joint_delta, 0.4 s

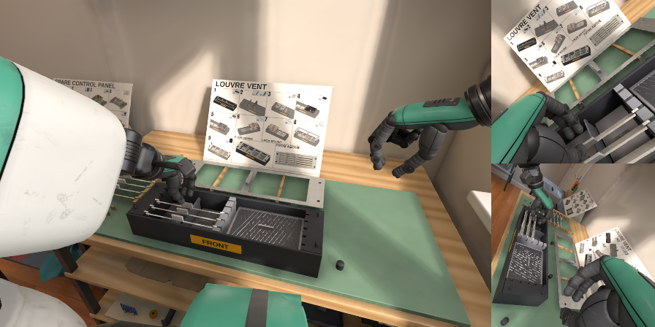R joints 108 93 -64 95 129 -88 -44, 426 -404 262, 11 15 -98, 54 82 19, 15, tips 15 32 124, 23 61 125, 6 62 125, -10 41 66, -21 39 60. L joints 122 34 -100 123 61 -76 85, 482 -1 116, 11 0 -99, -98 18 -11, 13, tips 16 -32 124, 24 -60 125, 6 -60 125, -10 -39 64, -22 -39 59. Torso joints 179. Base. Camera 24 -216 499, 84 12 -52, 14 -99 -1

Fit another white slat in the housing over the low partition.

R501500501499500499500501t500500500m500500500l499500499 L499584500436531557363498t499498500i500500500m500500500r500499502l500500501
